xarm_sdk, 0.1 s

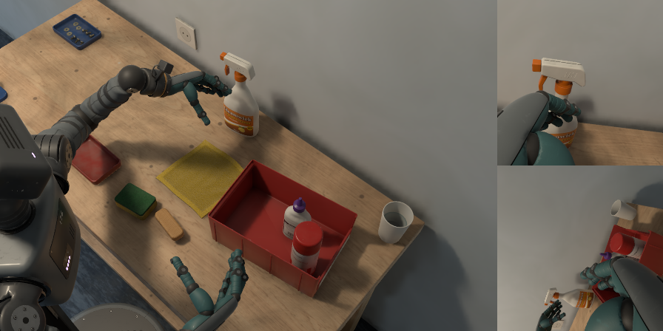R 409 -101 363, -21 97 14, 88 25 -40, 96, tips 15 -12 123, 21 106 124, 4 106 125, -13 107 122, -28 104 102. L 423 382 227, 66 -36 -66, -48 -88 1, 95, tips 15 8 124, 21 -102 125, 4 -101 125, -13 -102 122, -27 -100 105. Camera 463 -509 1227, 3 58 -82, 100 -5 0
right.set_servo_cartesian([409.1, -100.9, 362.6, -70.9, -65.3, -5.2])
right.set_gripper_position(850)
right.move_thumb(14.9, -12.0, 123.1)
right.move_index(21.1, 105.6, 124.2)
right.move_middle(3.9, 106.3, 125.3)
right.move_ring(-12.5, 106.7, 121.6)
right.move_little(-28.1, 104.4, 102.2)
left.set_servo_cartesian([422.8, 381.6, 226.7, 179.3, -48.5, -27.9])
left.set_gripper_position(838)
left.move_thumb(15.0, 8.0, 124.1)
left.move_index(20.8, -102.0, 125.5)
left.move_middle(4.1, -101.5, 125.1)
left.move_ring(-13.0, -102.0, 121.8)
left.move_little(-27.3, -99.8, 104.7)

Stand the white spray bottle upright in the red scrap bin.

right.set_servo_cartesian([409.0, -100.5, 362.7, -70.8, -65.3, -5.4])
left.set_servo_cartesian([392.1, 426.6, 225.0, 179.9, -48.3, -26.9])
left.set_gripper_position(835)
left.move_thumb(15.1, 7.8, 124.2)
left.move_index(20.8, -101.9, 125.6)
left.move_middle(4.1, -101.7, 125.1)
left.move_ring(-12.9, -102.2, 121.8)
left.move_little(-27.5, -100.9, 104.1)
